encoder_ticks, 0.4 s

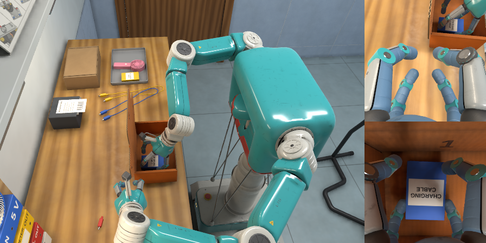R joints 105 8 -88 79 -109 78 54, 486 102 45, 51 -2 -86, -63 -69 -36, 80, tips 0 -46 124, 36 0 122, 0 47 123, -46 0 123. L joints 66 67 -41 71 -49 83 -111, 549 295 176, 7 -80 -59, -67 -48 57, 31, tips 0 22 123, 23 0 123, 0 -22 123, -23 0 123. Torso joints 377. Base. Camera 474 725 958, -11 -65 -75, -99 12 3
3248,2135,1048,2941,809,2935,2658,80,0,-46,124,36,0,122,0,47,123,-46,0,123,2795,2810,1576,2861,1488,2988,785,31,0,22,123,23,0,123,0,-22,123,-23,0,123,377,0,0,2048

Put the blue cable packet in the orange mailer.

3236,2131,1038,2942,797,2926,2666,65,0,-48,124,41,0,123,0,41,123,-40,0,123,2795,2810,1576,2860,1488,2988,785,32,0,23,123,22,0,123,0,-23,123,-23,0,123,377,0,0,2048
